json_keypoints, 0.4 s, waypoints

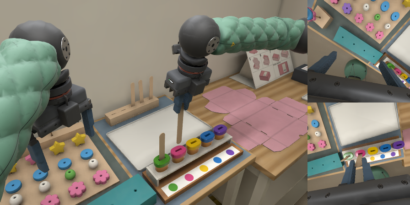R 736 -158 255, 19 -8 -98, -41 -91 0, 18. L 859 125 273, 0 0 -100, 0 -100 0, 110. Camera 519 324 601, 45 -71 -54, -85 -53 -1
{"right": {"points": [713.7, -148.2, 372.0, 744.1, -140.9, 254.6, 728.6, -175.5, 254.6]}, "left": {"points": [858.9, 124.5, 392.9, 858.6, 59.8, 272.8, 858.5, 189.8, 273.1]}}

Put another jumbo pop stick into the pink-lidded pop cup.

{"right": {"points": [712.8, -148.5, 345.4, 741.6, -144.7, 228.0, 729.4, -172.2, 227.9]}, "left": {"points": [858.7, 125.4, 392.9, 858.6, 60.6, 272.8, 858.4, 190.6, 273.0]}}
